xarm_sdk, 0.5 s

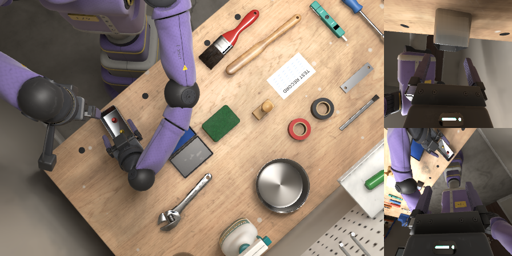R 327 18 1239, 0 0 -100, 0 -100 0, 68. L 343 48 956, -63 -48 -62, 60 -80 0, 68. Camera 399 246 1981, -8 0 -100, -7 100 0
right.set_servo_cartesian([327.3, 18.3, 1239.1, 180.0, 0.1, 0.0])
right.set_gripper_position(850)
left.set_servo_cartesian([343.0, 48.5, 956.5, 179.8, 51.9, 37.0])
left.set_gripper_position(850)

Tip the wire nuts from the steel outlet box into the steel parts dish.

right.set_servo_cartesian([327.3, 18.3, 1239.1, 180.0, 0.0, 0.0])
left.set_servo_cartesian([336.2, 43.5, 904.9, 179.9, 52.0, 37.1])
